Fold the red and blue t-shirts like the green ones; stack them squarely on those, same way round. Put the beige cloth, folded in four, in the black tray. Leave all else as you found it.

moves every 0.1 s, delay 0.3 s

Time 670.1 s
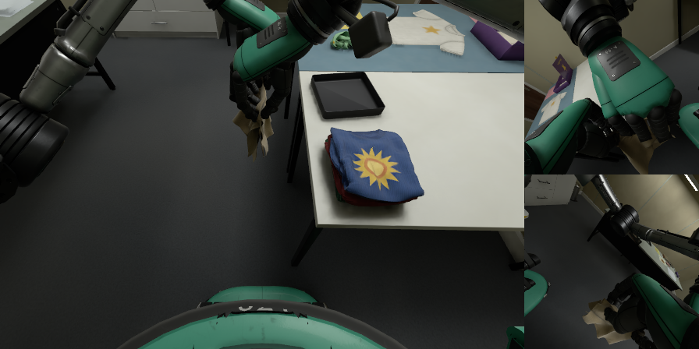C558 R497562317499600507400499496000t515540622i521555624m504556624r487553621l473555610e597533285 L499563338501600493400501496000t516461623i521446625m504446625r487451622l472449610e420552293 E500551

hold
hold
hold
hold
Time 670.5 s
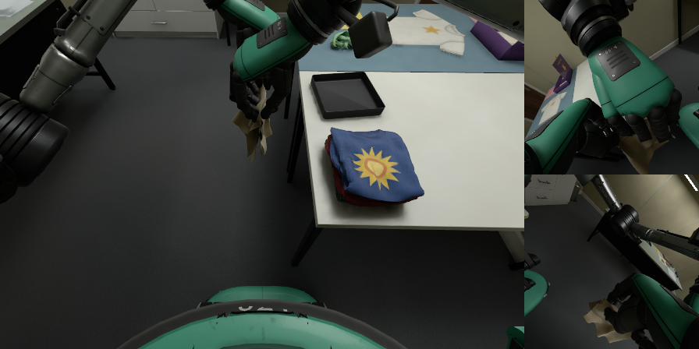C558 R497562317499600507400499496000t515540622i521555624m504556624r487553621l473555610e597533285 L499563338501600493400501496000t516461623i521446625m504446625r487451622l472449610e420552293 E500551

B502503497
B505510491
B510519482
B515529474
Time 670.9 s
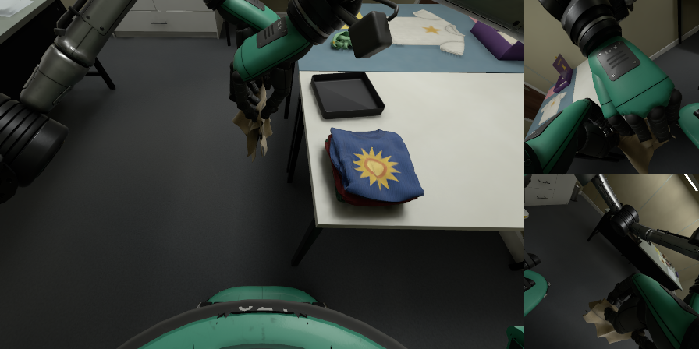C558 R497562317499600507400499496000t515540622i521555624m504556624r487553621l473555610e597533285 L499563338501600493400501496000t516461623i521446625m504446625r487451622l472449610e420552293 E500551

B520537466
B524544459
B528550453
B531555448
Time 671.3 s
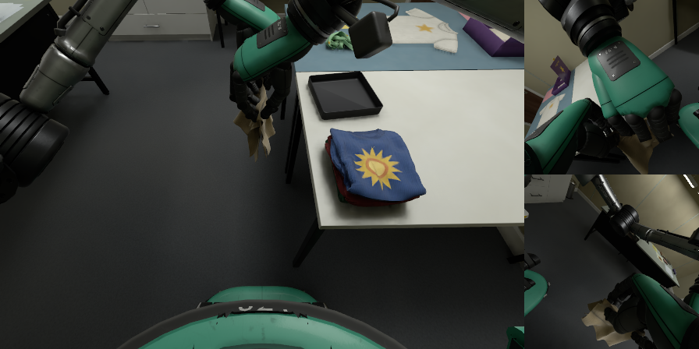C558 R497562317499600507400499496000t515540622i521555624m504556624r487553621l473555610e596533286 L499563338501600493400500496000t516461623i521446625m504446625r487451622l472449610e419552294 E500551

B533559444
B535562441
B537564440
B537564439
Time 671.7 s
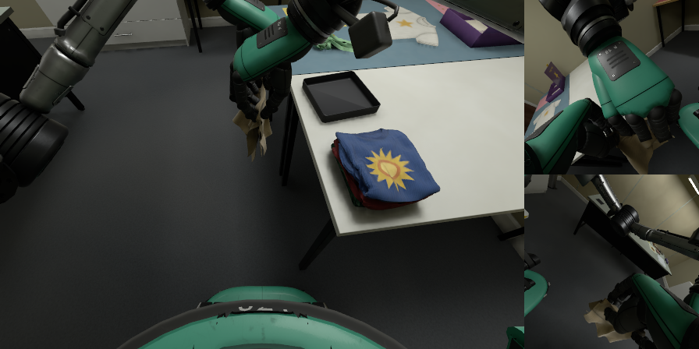C558 R497562317499600507400499496000t515540622i521555624m504556624r487553621l473555610e597533286 L499563338501600493400500496000t516461623i521446625m504446625r487451622l472449610e419552293 E500551

B536563440
B535561442
B533558445
B530553449
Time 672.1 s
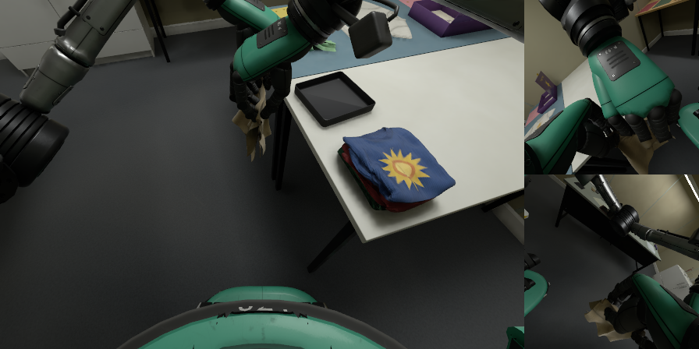C558 R498562317499600507400499496000t515540622i521555624m504556624r487553621l473555610e597533286 L499563338501600493400501496000t516461623i521446625m504446625r487451622l472449610e420552293 E500551

B526548455
B523541462
B518534469
B514525476
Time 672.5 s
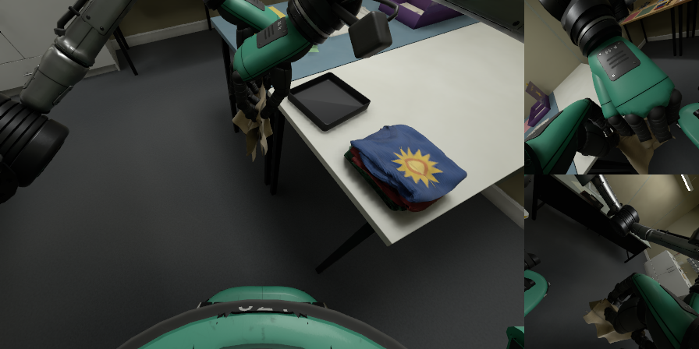C558 R498562317499600507400500496000t515540622i521555624m504556624r487553621l473555610e596533285 L499563338501600493400501496000t516461623i521446625m504446625r487451622l472449610e419551295 E500551

B508517484
B504508492
B502503496
B505503494
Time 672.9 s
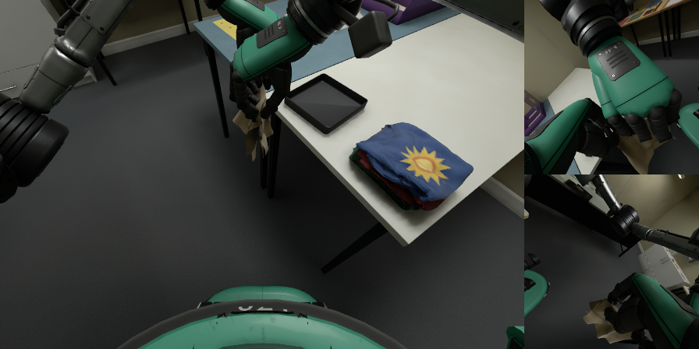C558 R498562317499600507400500496000t515540622i521555624m504556624r487553621l473555610e598533285 L499563338501600493400501496000t516461623i521446625m504446625r487451622l472449610e420551292 E500551

B509507489
B513511483
B517514478
B521517472
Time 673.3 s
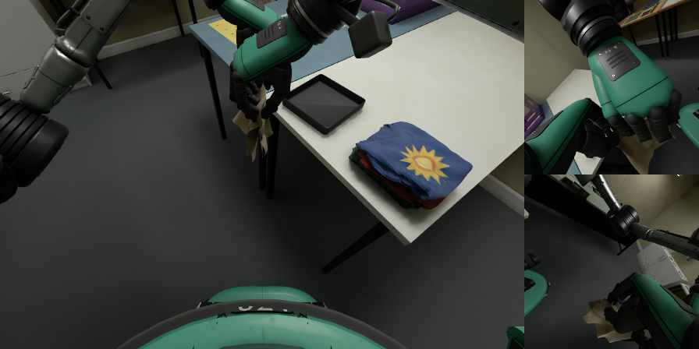C558 R497562317499600507400499496000t515540622i521555624m504556624r487553621l473555610e597533286 L499563338501600493400501496000t516461623i521446625m504446625r487451622l472449610e419552294 E500551

B525520468
B528522463
B531524459
B534526455
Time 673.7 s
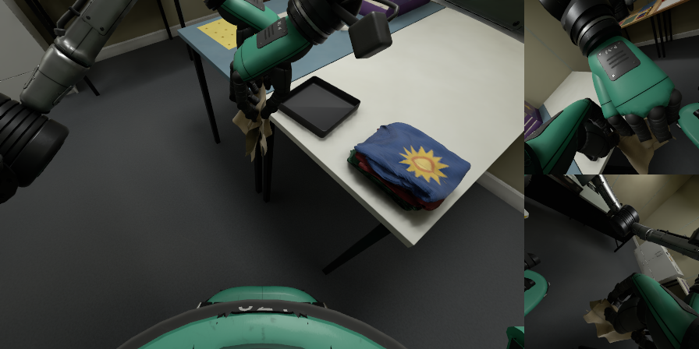C558 R497562317499600507400499496000t515540622i521555624m504556624r487553621l473555610e597533286 L499563338501600493400501496000t516461623i521446625m504446625r487451622l472449610e420552295 E500551

B537528453
B539529450
B541531447
B542532445
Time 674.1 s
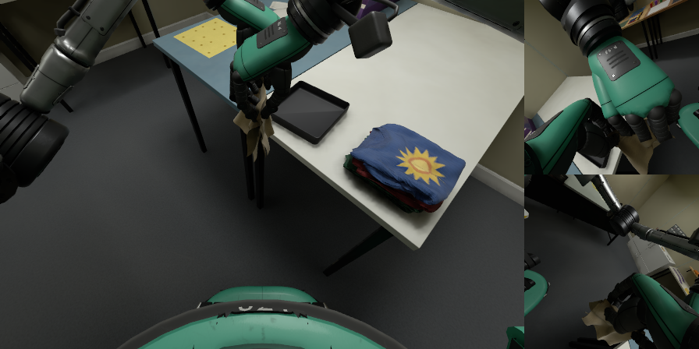C558 R497562317499600507400499496000t515540622i521555624m504556624r487553621l473555610e597533286 L499563338501600493400501496000t516461623i521446625m504446625r487451622l472449610e420552293 E500551

B543533444
B544533443
B545533442
B545533443
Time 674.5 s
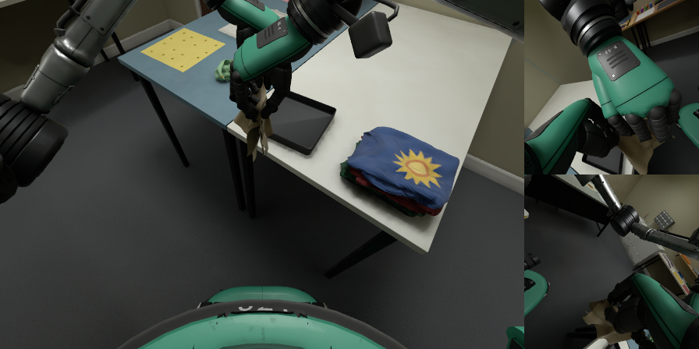C558 R497562317499600507400499496000t515540622i521555624m504556624r487553621l473555610e597533286 L499563338501600493400501496000t516461623i521446625m504446625r487451622l472449610e420552293 E500551

B544533444
B542532445
B541531446
B539530449
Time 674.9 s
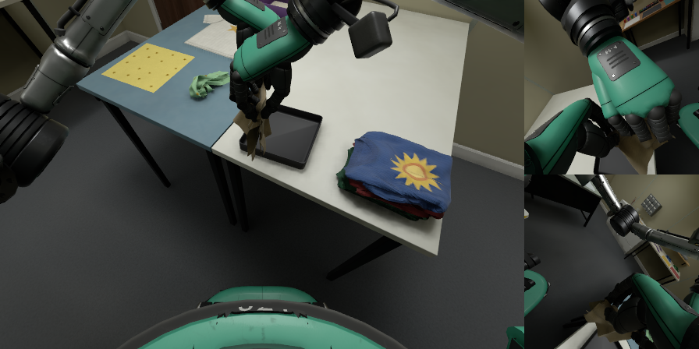C558 R497562317499600507400499496000t515540622i521555624m504556624r487553621l473555610e597533286 L499563338501600493400501496000t516461623i521446625m504446625r487451622l472449610e420552297 E500551

B538529451
B535527454
B532524458
B529522463
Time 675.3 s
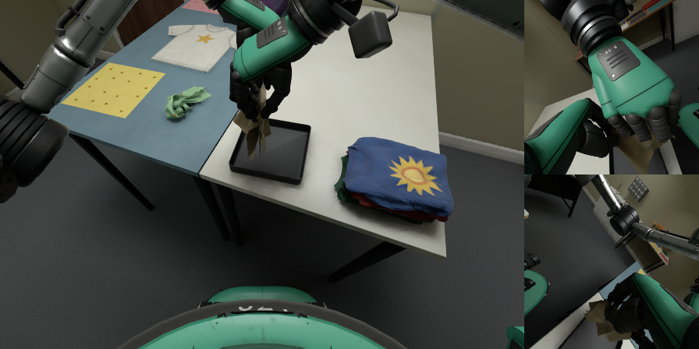C558 R497562317499600507400499496000t515540622i521555624m504556624r487553621l473555610e597533285 L499563338501600493400501496000t516461623i521446625m504446625r487451622l472449610e420552293 E500551

B526520467
B522518471
B518514476
B514511481
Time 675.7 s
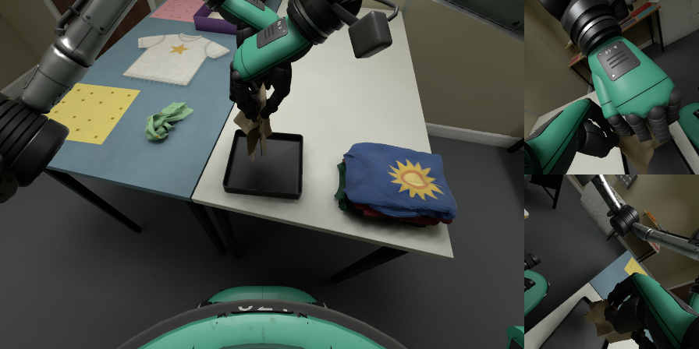C558 R497562317499600507400499496000t515540622i521555624m504556624r487553621l473555610e597533285 L499563338501600493400501496000t516461623i521446625m504446625r487451622l472449610e420551295 E500551

B510508486
B506505492
hold
hold
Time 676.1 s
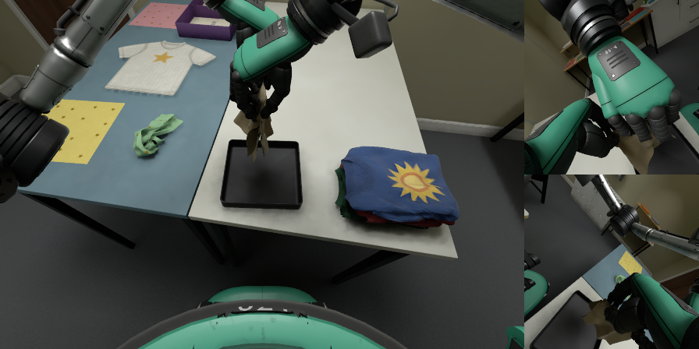C558 R498562317499600507400499496000t515540622i521555624m504556624r487553621l473555610e597533285 L499563338501600493400501496000t516461623i521446625m504446625r487451622l472449610e420551293 E500551

hold
hold
hold
hold
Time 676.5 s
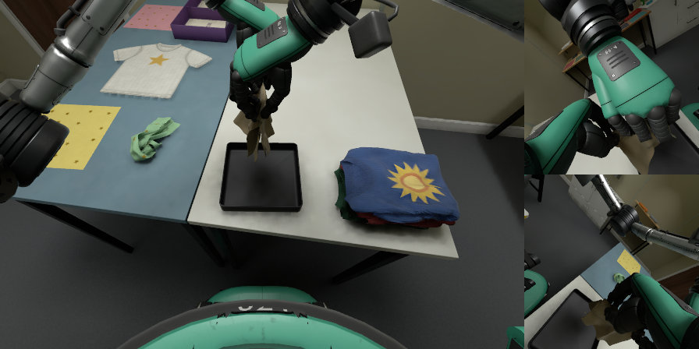C558 R497562317499600507400499496000t515540622i521555624m504556624r487553621l473555610e597533285 L499563338501600493400501496000t516461623i521446625m504446625r487451622l472449610e420551293 E500551

hold
hold
hold
hold
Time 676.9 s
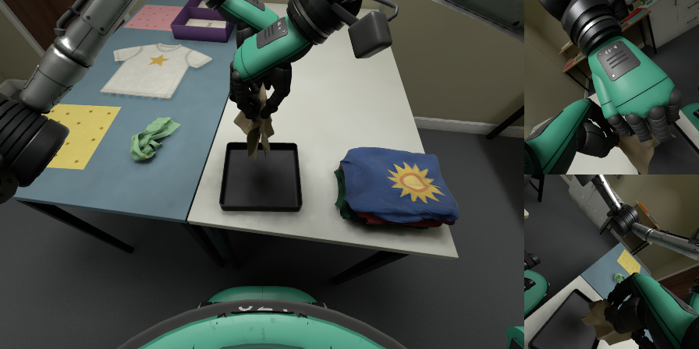C558 R497562317499600507400499496000t515540622i521555624m504556624r487553621l473555610e597533285 L499563338501600493400501496000t516461623i521446625m504446625r487451622l472449610e420552293 E500551

hold
hold
hold
hold
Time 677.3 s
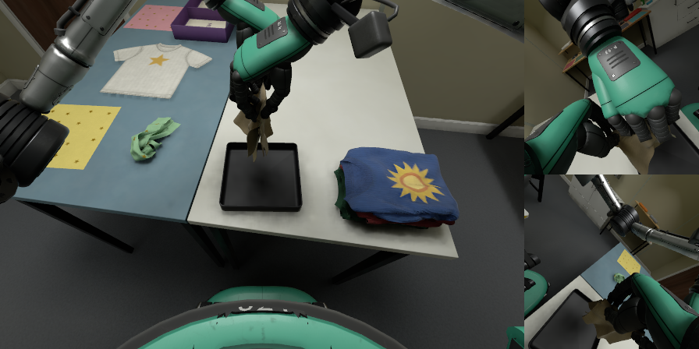C558 R497562317499600507400499496000t515540622i521555624m504556624r487553621l473555610e597533285 L499563338501600493400501496000t516461623i521446625m504446625r487451622l472449610e420552293 E500551

hold
hold
hold
hold
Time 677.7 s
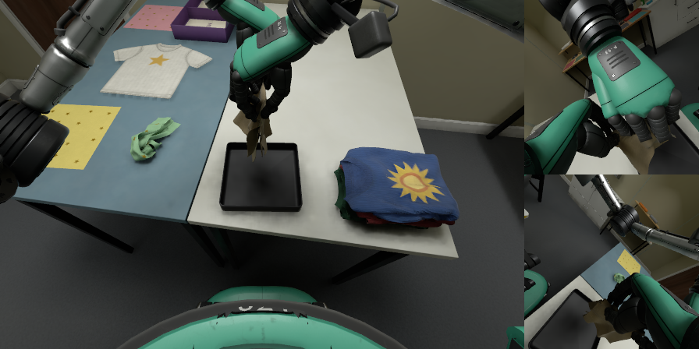C558 R497562317499600507400499496000t515540622i521555624m504556624r487553621l473555610e597533285 L499563338501600493400501496000t516461623i521446625m504446625r487451622l472449610e420552293 E500551

hold
hold
R499502499500500501500 L499502499500500501500
R498505498 L498505498
